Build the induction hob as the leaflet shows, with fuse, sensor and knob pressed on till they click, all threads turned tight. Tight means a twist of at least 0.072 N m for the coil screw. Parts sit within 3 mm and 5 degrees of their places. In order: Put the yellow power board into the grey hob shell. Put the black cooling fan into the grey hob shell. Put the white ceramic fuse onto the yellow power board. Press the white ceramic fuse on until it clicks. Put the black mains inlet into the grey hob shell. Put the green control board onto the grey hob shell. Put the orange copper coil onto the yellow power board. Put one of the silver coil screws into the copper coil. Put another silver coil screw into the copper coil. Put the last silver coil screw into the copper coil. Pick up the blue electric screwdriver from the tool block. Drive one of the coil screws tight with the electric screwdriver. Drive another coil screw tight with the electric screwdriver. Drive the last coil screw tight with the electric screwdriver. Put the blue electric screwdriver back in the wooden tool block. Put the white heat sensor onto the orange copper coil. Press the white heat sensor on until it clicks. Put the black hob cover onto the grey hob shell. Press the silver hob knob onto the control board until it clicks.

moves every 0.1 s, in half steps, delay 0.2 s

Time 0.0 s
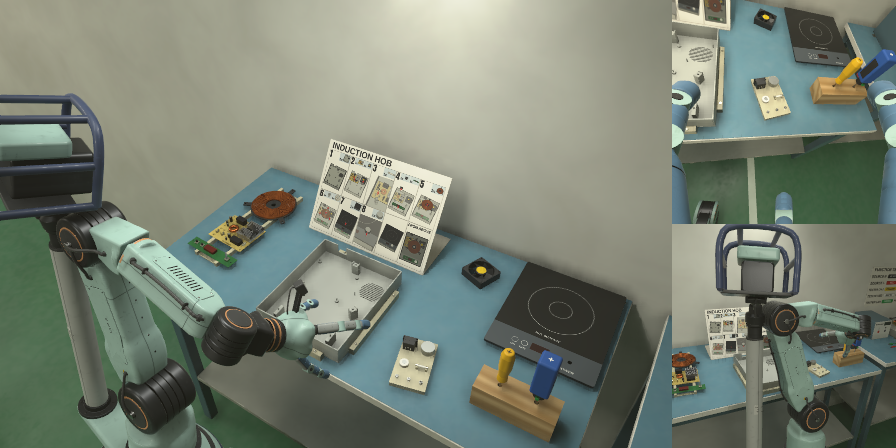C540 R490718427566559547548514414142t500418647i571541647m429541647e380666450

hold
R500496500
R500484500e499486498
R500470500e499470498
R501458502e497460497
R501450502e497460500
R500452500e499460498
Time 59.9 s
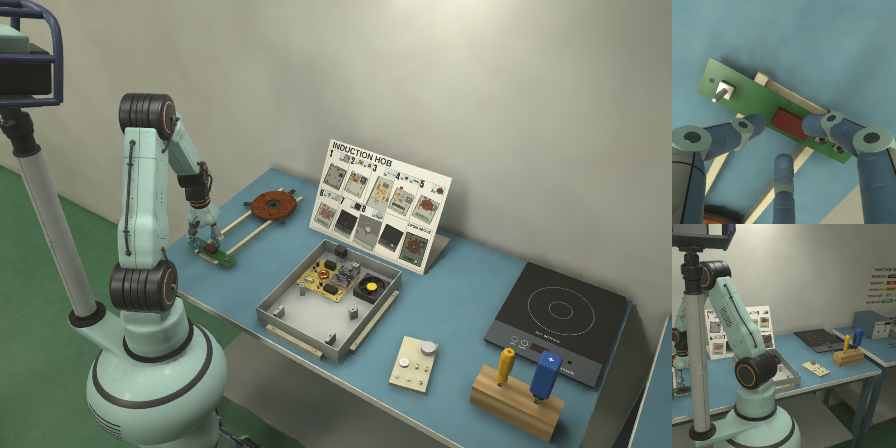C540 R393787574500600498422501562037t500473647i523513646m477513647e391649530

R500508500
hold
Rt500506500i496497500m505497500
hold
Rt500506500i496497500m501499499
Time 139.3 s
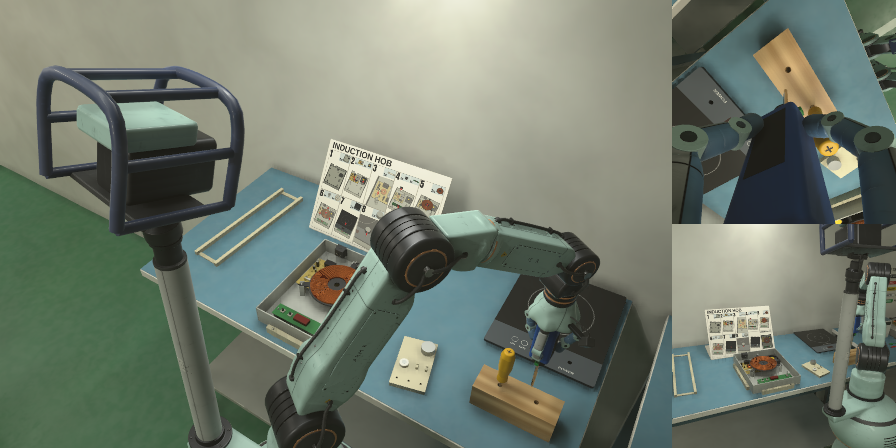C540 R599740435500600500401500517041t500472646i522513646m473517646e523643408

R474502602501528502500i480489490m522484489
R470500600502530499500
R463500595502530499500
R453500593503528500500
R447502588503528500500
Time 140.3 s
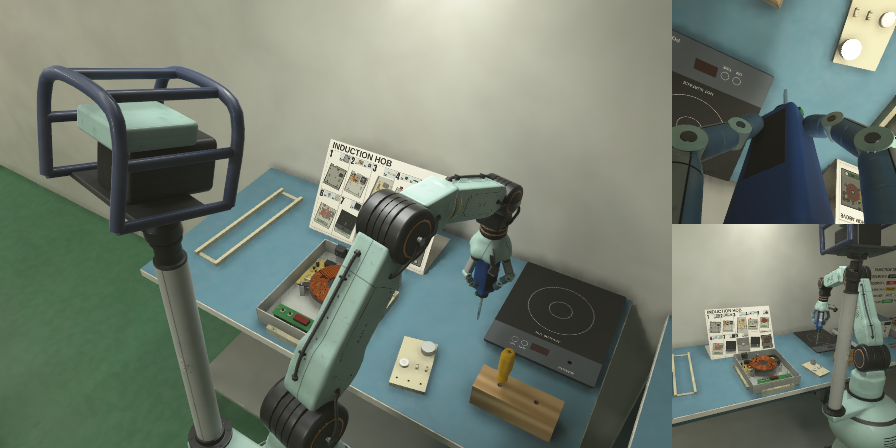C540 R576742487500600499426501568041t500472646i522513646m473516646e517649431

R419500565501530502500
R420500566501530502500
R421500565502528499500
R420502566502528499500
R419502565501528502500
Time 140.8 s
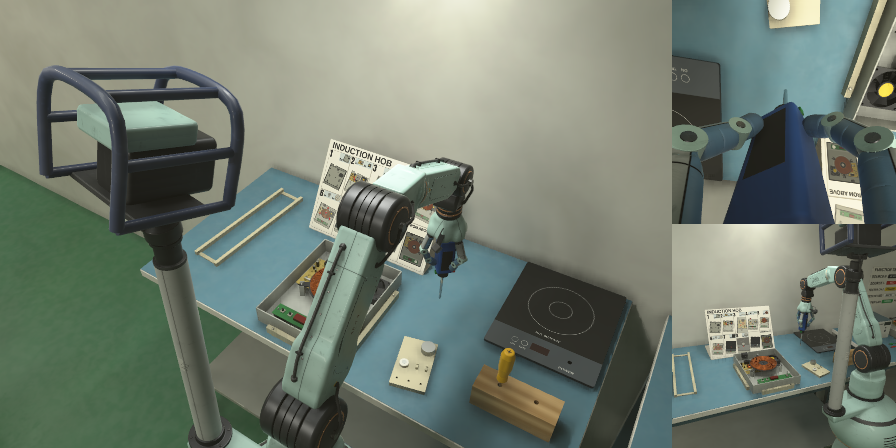C540 R555743506500600499447501585041t500472646i522513646m473516646e508650438

R419502565501530502500
R420500563501530502500
R419500565501528502500
R420500566500528500500
R420502566500530500500
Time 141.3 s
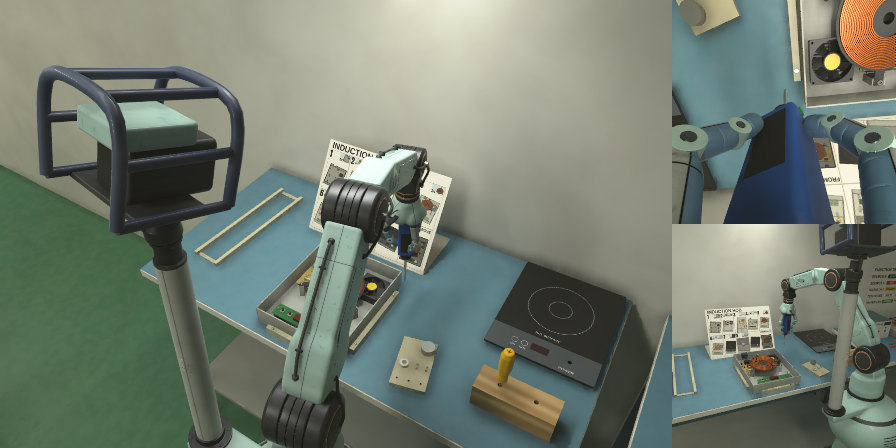C540 R535744522501600499470501595041t500472646i522513646m473516646e502654446

R424502562500528500500
R428504557503526500500
R432506553503524500500
R443512547500520500500
R456518538500516500500
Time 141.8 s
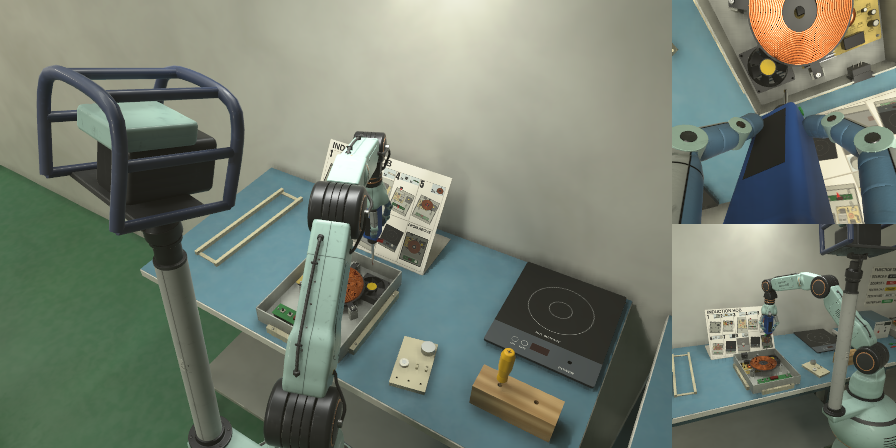C540 R513745541501600499498501600041t500472646i522513646m473516646e493665459

R474512522
R491502505
hold
R502498499501500502500
hold
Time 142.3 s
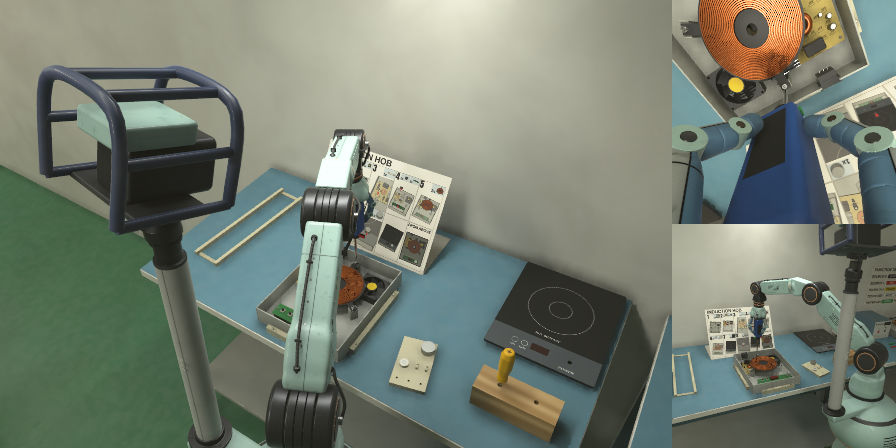C540 R505748547502600498507502600041t500472646i522513646m473516646e490670464

hold
R502504499
R500510497
R499514498
R500514500
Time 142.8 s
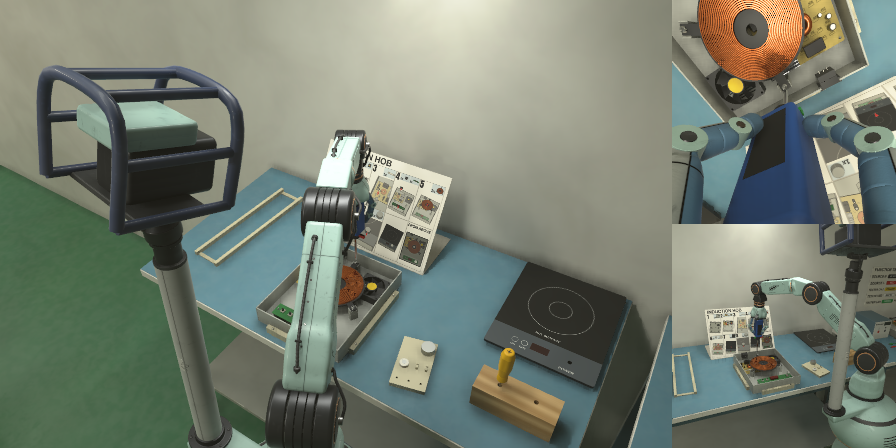C540 R505749547501600498508501600041t500472646i522513646m473516646e490670464

R500516500
R500520500
R498520501
R498520501i481490491
Ri481488490m523486490
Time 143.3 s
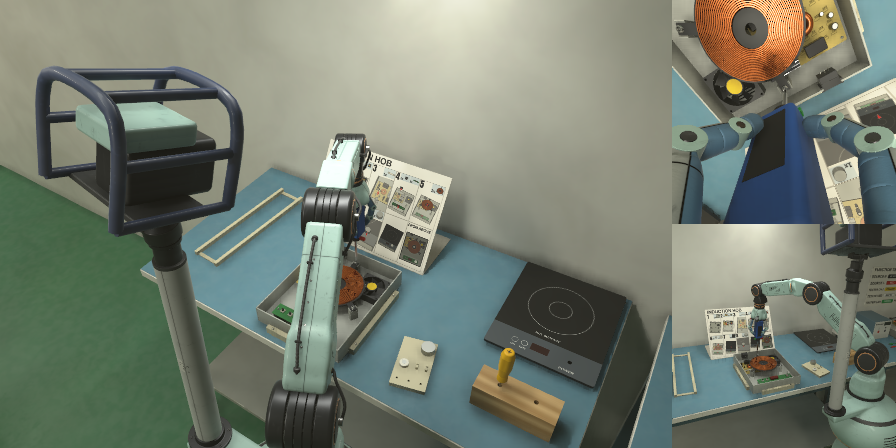C540 R505750547501600499508501600041t500472646i522513645m473516646e490670464

hold
R501518502
hold
hold
hold
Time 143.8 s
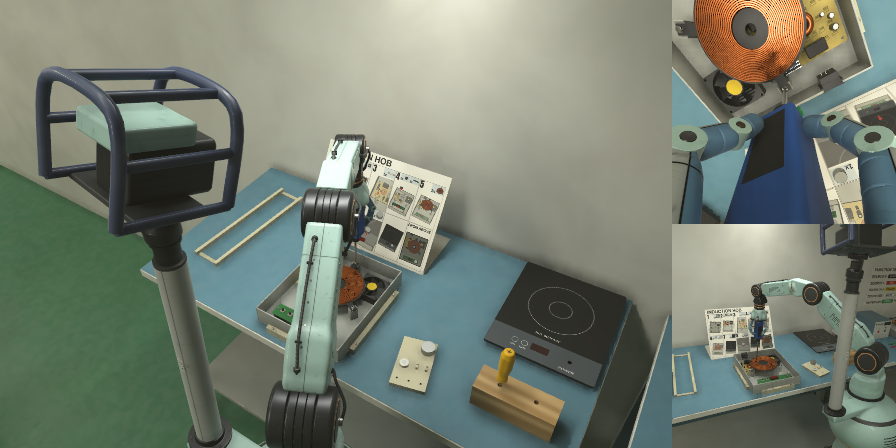C540 R505751547501600499507501600040t500472646i522512645m473517646e490671464

R498516501
hold
hold
R500518500
Ri480490491m522485490
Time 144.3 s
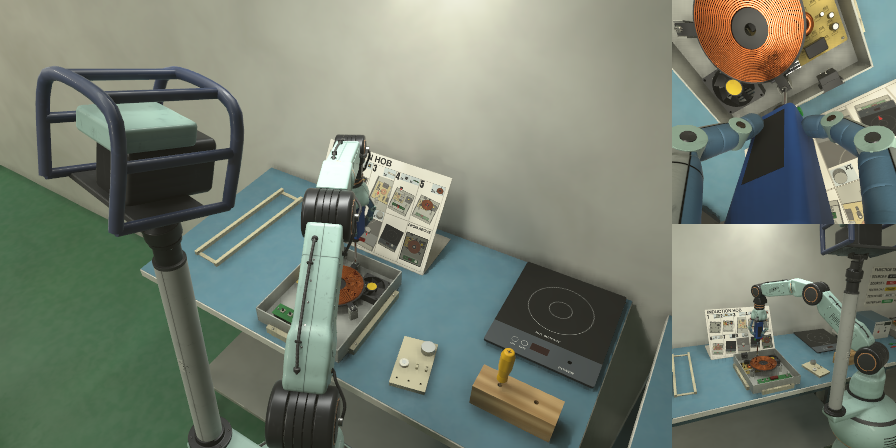C540 R505751547501600499507501600040t500472646i522512645m473517646e490671464

hold
hold
hold
hold
hold
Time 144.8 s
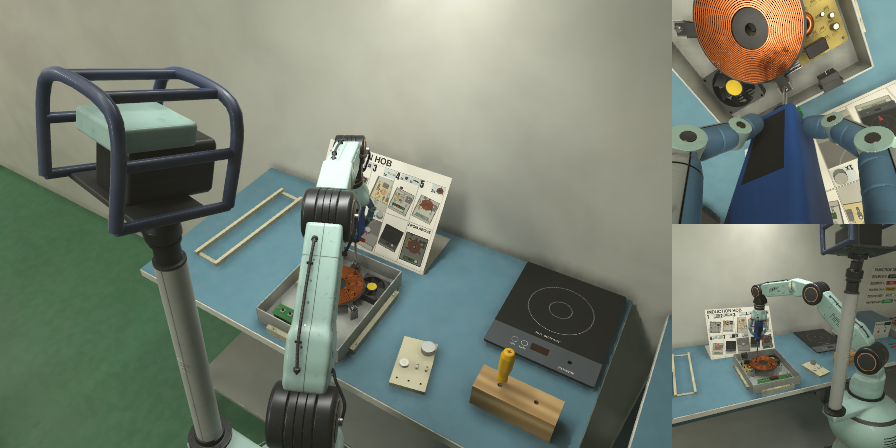C540 R505751547501600499507501600040t500472646i521513645m473516646e490671464

hold
hold
hold
hold
hold
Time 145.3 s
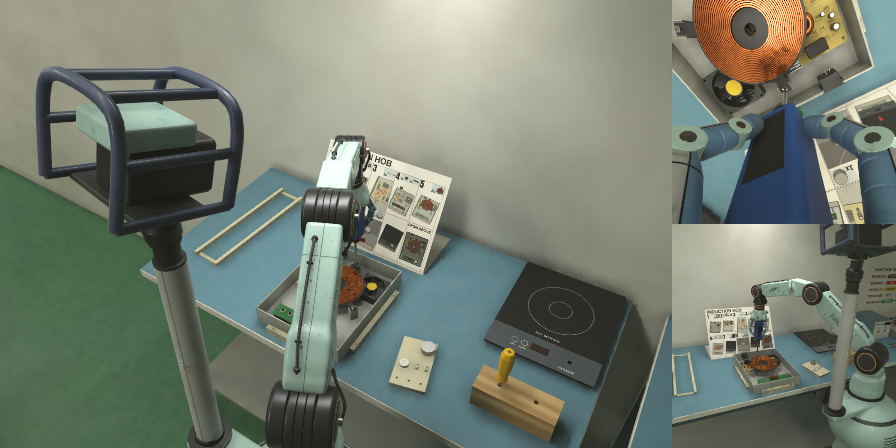C540 R505751547501600499507501600040t500472646i521513645m473516646e490671464

hold
hold
R501512502i477502492m515475490
Ri476511494m506466492
Ri475514494m503463492
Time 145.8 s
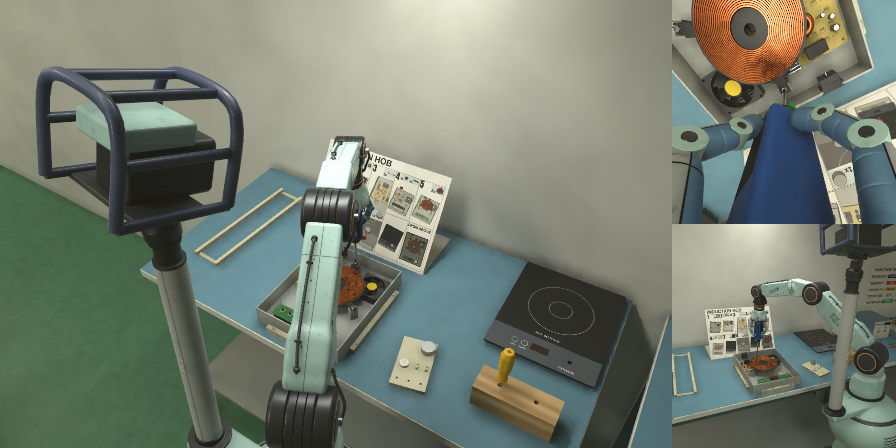C540 R504752547501600499506501600039t500473646i524499643m484527644e490671464

R501506502498502501500i474516493m504463491
R501500502498496501500
R498496501500488500500t501518492
R498496501500478500500
R497498500500474500500
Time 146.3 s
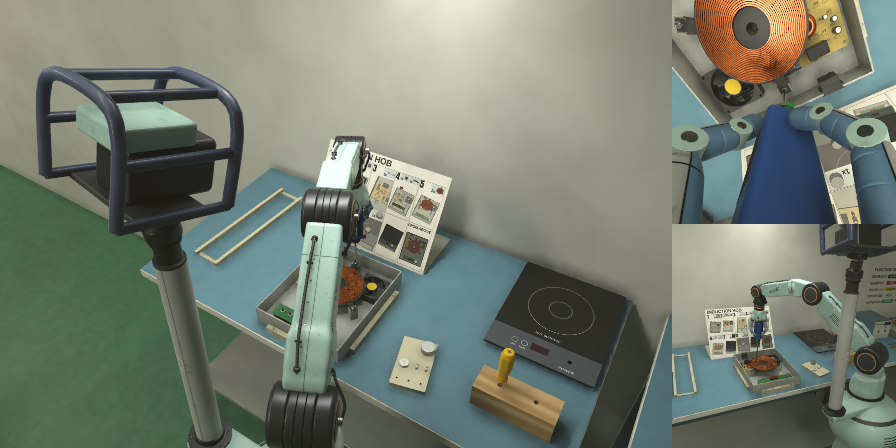C540 R504752547501600499500501600039t500473646i523500643m483527644e490670464

R497498500500474500500
R497498500498472501500
R497498500498472501500
R497498500498476501500
R497498500497480500500t501519492i483505494
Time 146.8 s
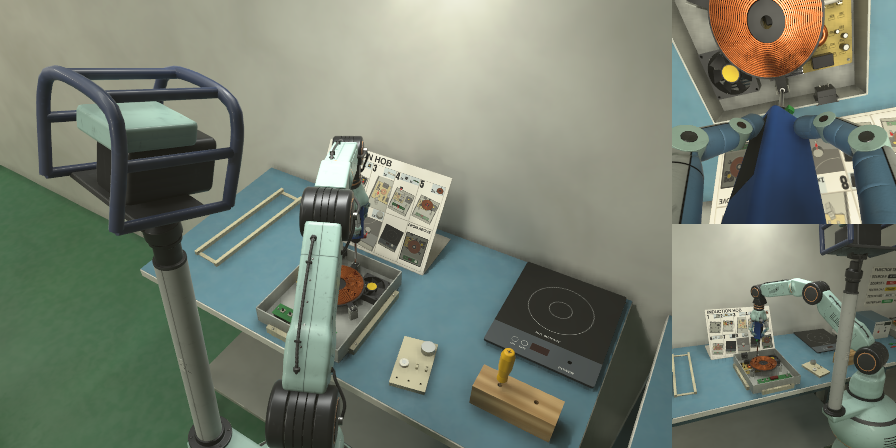C540 R503752548501600500472501596038t500472646i517509643m472520646e490670463

R497498500499486498500t501518492i486503495
R497498500500492500500t501519492i489502496
hold
Ri492500497m523477488
hold
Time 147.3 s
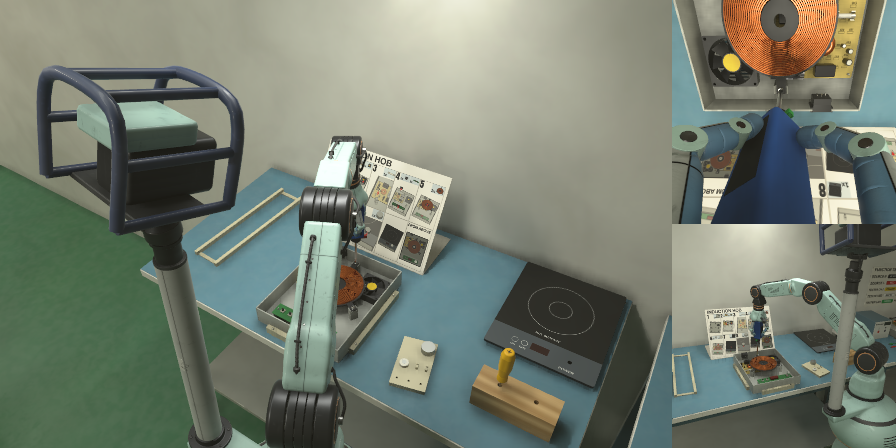C540 R503752548501600500457500590039t500472646i512514643m467515647e489669463

Ri493498497
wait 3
R500500497i494497497m524478487
hold
R500500497497502500500
Ri495497498
hold
R500498497t499519492i496497499m524479488
